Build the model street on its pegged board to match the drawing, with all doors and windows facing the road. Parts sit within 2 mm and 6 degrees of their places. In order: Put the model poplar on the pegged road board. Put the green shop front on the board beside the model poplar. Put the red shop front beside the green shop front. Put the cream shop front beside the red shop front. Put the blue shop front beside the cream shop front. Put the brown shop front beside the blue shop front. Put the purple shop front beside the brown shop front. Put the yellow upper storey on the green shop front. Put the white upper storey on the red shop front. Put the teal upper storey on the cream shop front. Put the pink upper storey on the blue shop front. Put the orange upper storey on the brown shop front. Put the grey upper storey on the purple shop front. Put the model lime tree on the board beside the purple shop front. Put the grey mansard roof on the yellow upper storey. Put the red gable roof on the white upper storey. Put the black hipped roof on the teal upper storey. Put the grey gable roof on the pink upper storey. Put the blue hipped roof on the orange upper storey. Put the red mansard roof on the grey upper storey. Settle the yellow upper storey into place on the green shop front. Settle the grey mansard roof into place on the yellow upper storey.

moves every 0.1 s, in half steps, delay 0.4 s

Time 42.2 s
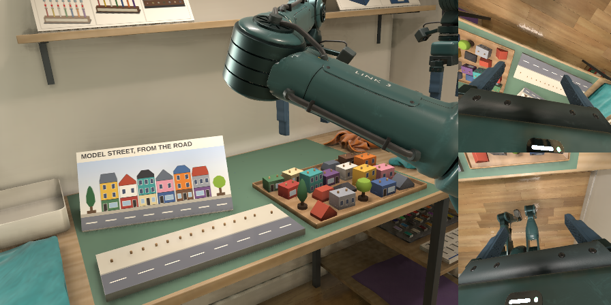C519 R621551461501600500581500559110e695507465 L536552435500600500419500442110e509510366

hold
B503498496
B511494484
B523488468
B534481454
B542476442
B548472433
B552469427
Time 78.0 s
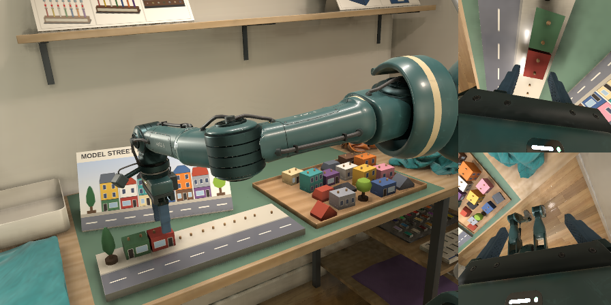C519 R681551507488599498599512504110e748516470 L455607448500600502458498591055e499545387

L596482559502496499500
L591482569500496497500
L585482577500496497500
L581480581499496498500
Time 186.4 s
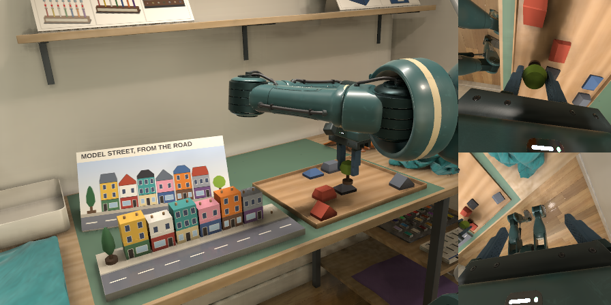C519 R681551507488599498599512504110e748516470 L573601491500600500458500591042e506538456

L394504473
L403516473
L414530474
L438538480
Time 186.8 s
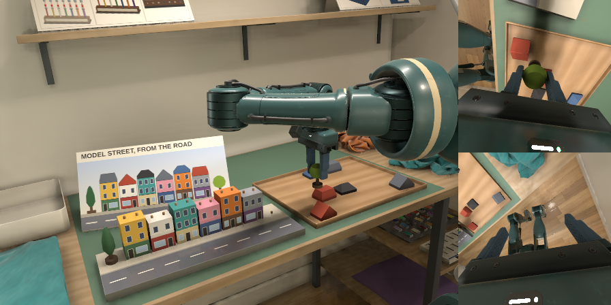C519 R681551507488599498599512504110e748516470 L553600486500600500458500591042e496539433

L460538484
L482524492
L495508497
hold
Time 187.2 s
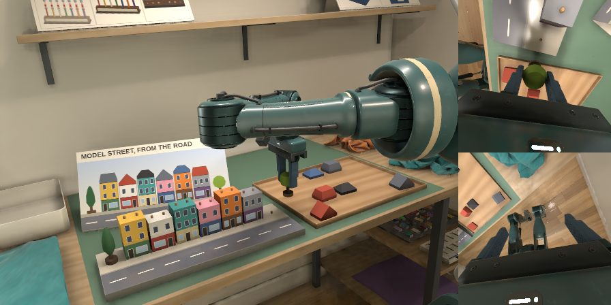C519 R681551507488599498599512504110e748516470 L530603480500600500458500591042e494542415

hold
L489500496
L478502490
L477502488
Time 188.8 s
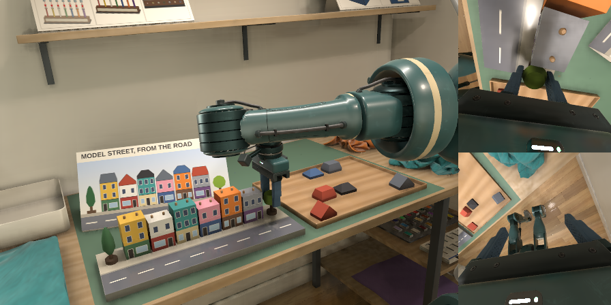C519 R681551507488599498599512504110e748516470 L520613476500600500458499591042e494543407

L500496500
L500476500
L501450502
L510430515
L523428530500498500500
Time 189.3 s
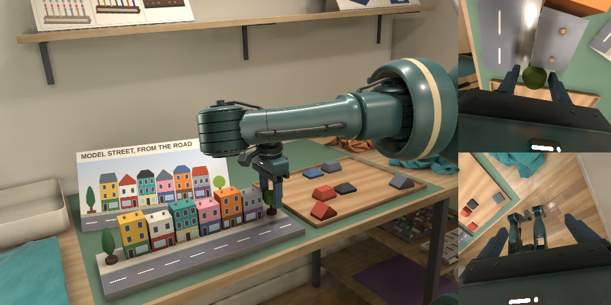C519 R681551507488599498599512504110e748516470 L520613476500600500459499591055e494543407

L543454556
Re498500501 L557486575e501484602
L566508586
L565512587
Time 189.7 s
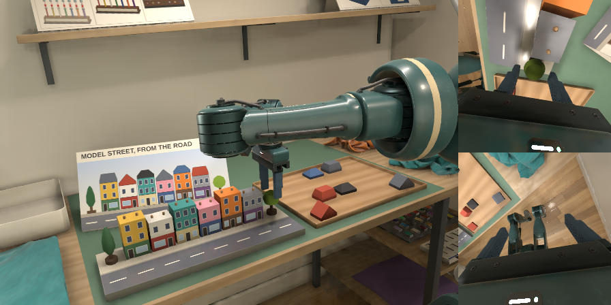C519 R681551507488599498599512504110e748516470 L521604477500600501459499591055e494542407

L567518587
L567518587
L567518587502498499500
L567516587
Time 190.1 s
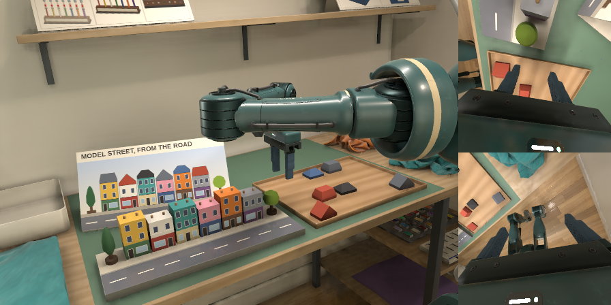C519 R681551507489599498599512504110e748516470 L530599489499600500458500591055e495539425

L566516586e557502596
L566516586e563500588
L566516586
L566518588
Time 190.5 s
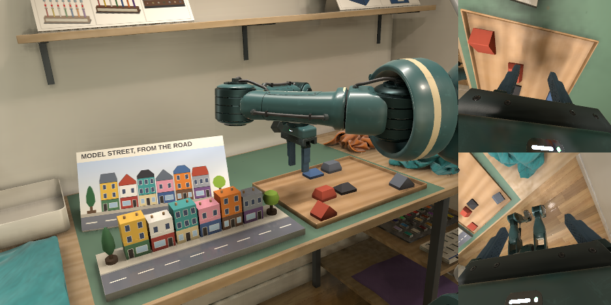C519 R681551507488599498599512504110e748516470 L544602507500600500458500591055e502539449

L565514587
L566520586500498500500
L561524582
L556530573
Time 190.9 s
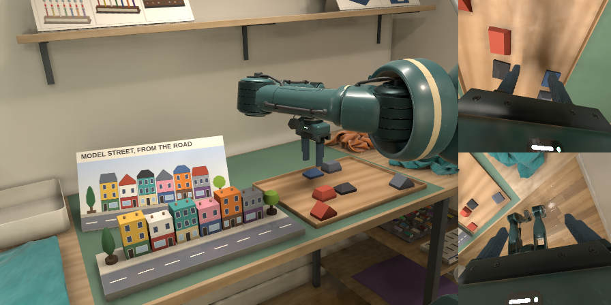C519 R681552507488599498599512504110e748517470 L560606527500600500457500590055e515540468

L541532557
L527532537
L511522519503500500500
hold
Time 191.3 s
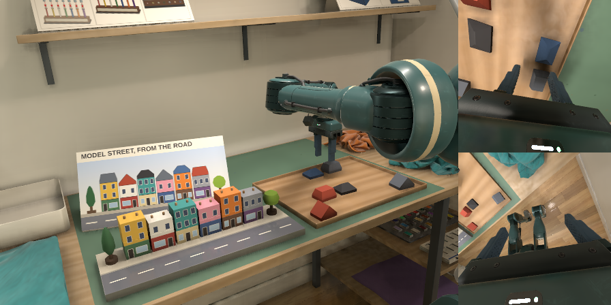C519 R681551508488599498599512504110e748516470 L574610544500600499456501590055e533544482

hold
hold
L498500501
hold
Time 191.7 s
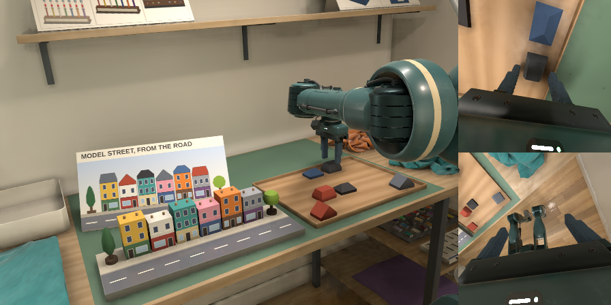C519 R681551508488599498599512504110e748516470 L580616553500600499456501590055e545549488

Re504494499 L501506502
L503518500
L503528500
L500536500
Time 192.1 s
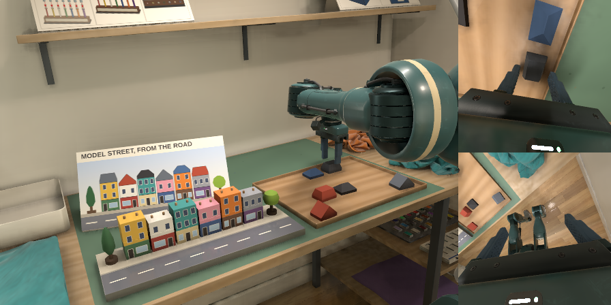C519 R681551507488599498599512504110e748516470 L580616553500600500456500590055e545549487

L500532500501502502500
L502528499
L500516500
L500508500
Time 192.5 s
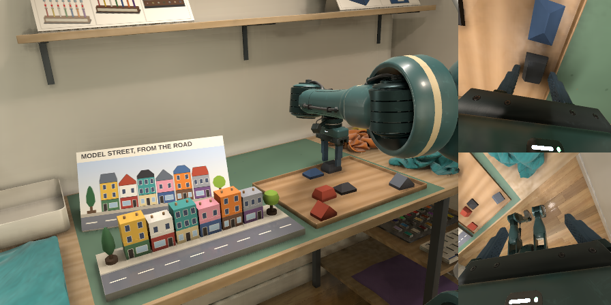C519 R681551507488599498599512504110e748516470 L581619553500600500456500590055e546550488

hold
L500502500498500501460
L500502500498500501460
L500502500500500500460
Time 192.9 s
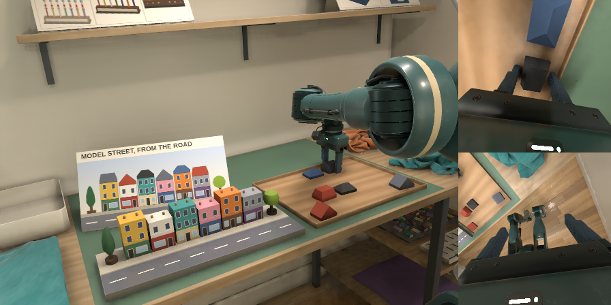C519 R681551507488599498599512504110e748516470 L581625553500600500457500590055e548553488

L497502500500500500460
L497502500500500500490
L498502501500500500490
L500502500502500499490
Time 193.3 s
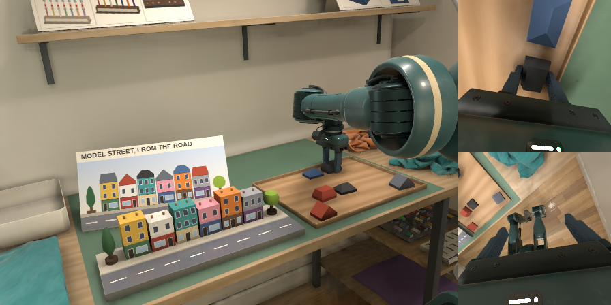C519 R681551507488599498599512504110e748516470 L581625553499600499457500590044e548553488

hold
L500502500500500500500
hold
hold
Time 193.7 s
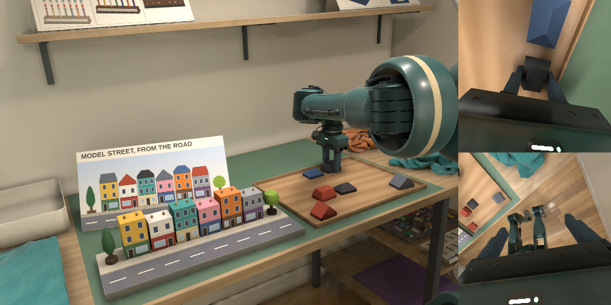C519 R681551507488599498599512504110e748516470 L581625553499600500457500590043e548553488

hold
hold
L500476500
L497448497
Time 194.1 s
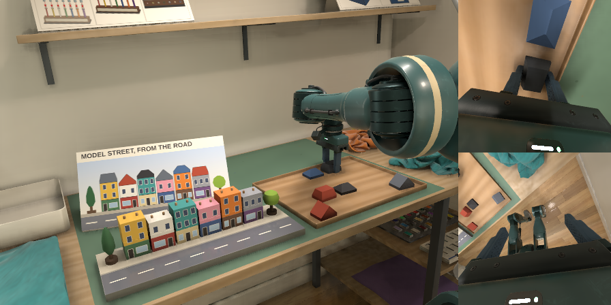C519 R681551507488599498599512504110e748516470 L581625553500600500457500590043e548553488

L481426482
L465422459e428450475
L445438439e408456458
L433458423e401468443
L427472415e401478435
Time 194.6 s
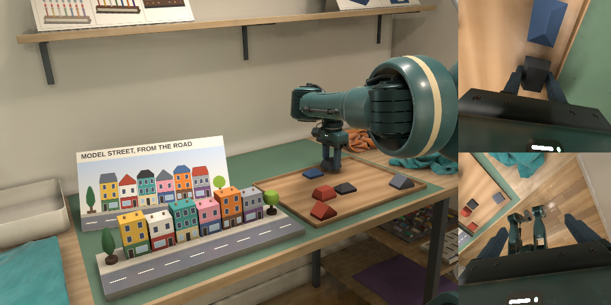C519 R681551508488599498599512504110e748516470 L580620553499600500457500590043e546551487

L424476415
L422480416
L422478419
L421478421
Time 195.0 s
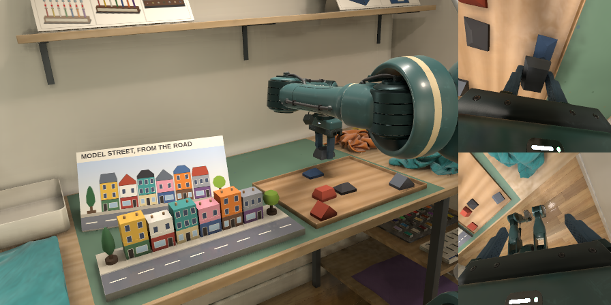C519 R681551507488599498599512504110e748515470 L570607542499600501457499590043e529542479

L418478420499500498500
L418478423e447490405
L415478426e455488402
L413476427
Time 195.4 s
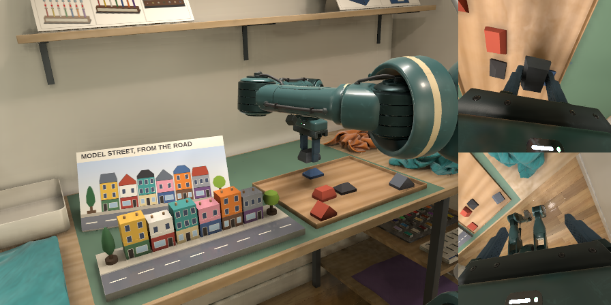C519 R681551508488599498599512504110e748516470 L554603525499600501457499590043e511539464

L412478428
L411476431
L413478433
L412478436498502501500
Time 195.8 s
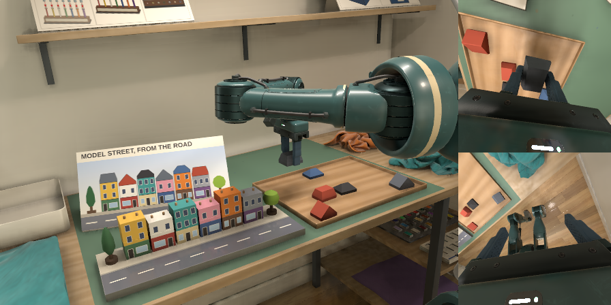C519 R681551507488599498599512504110e748516470 L537598509500600501457499590043e500537444

L408476434
L408476437
L408476437
L408478437
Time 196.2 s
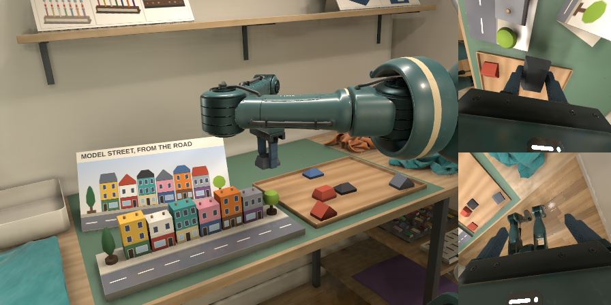C519 R681551507488599498599512504110e748516470 L519593494500600501457499590043e494539423

L408478437
L408476437
L408476437
L408476437
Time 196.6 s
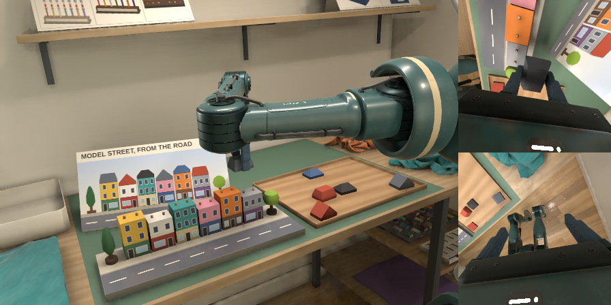C519 R681551507488599498599512504110e748516470 L500588481500600500458499591043e494541406

L408478437
L409478438
L408480437e503506492
L409492438500502500500e503506497
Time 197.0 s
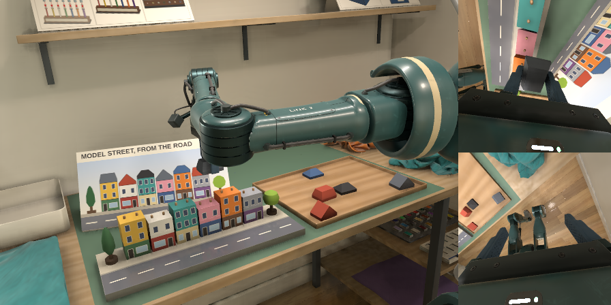C519 R681551507488599498599512504110e748516470 L481583468500600501458499591043e496542395

L411510440e500506503
L423540450498500501500e500498500
L442566463
L462568477
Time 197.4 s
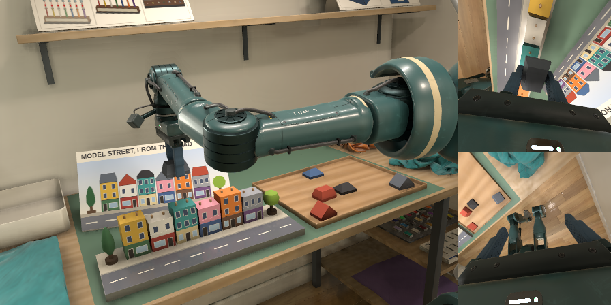C519 R681551507488599498599512504110e748516470 L461579455500600500458499591043e498543391

L477554488
L489530496
hold
hold
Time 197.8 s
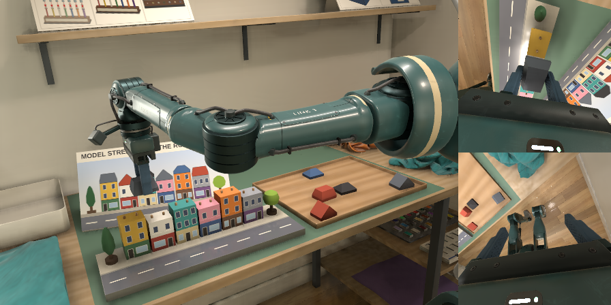C519 R681551507488599498599512504110e748516470 L446586445500600500459500591043e498543391

hold
L488502495
L477504488501500502500
L477504488
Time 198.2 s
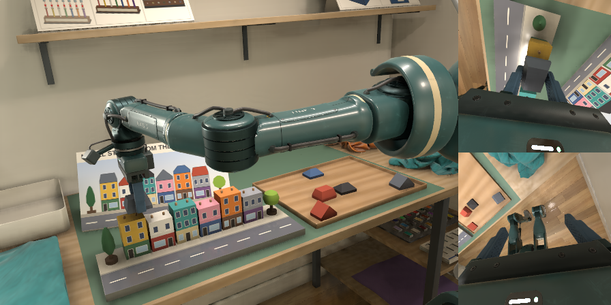C519 R681551507488599498599512504110e748516470 L442593443500600500459500591043e497543392

L483504493
L492508497
L496514498
L499518498
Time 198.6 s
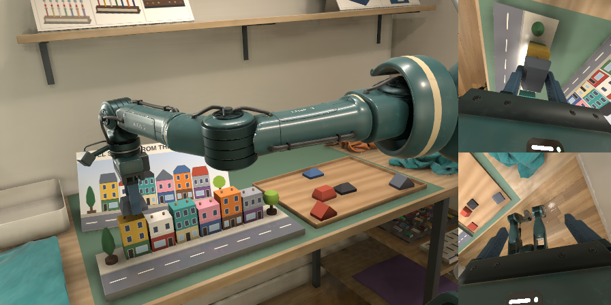C519 R681551507488599498599512504110e748516470 L440594442500600501459499591043e497543392

L502520499
hold
L502504499502500499500
L500502500502500499500
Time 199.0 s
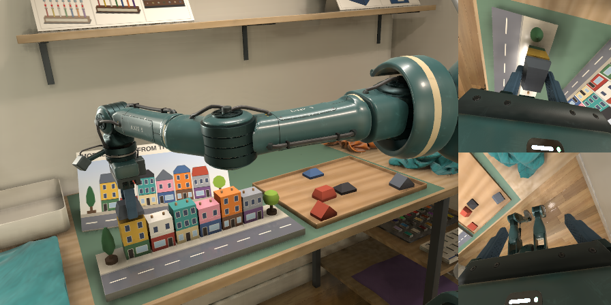C519 R681551507488599498599512504110e748516470 L438596441499600501459499591043e497542393

hold
L500502500500500500512
hold
hold
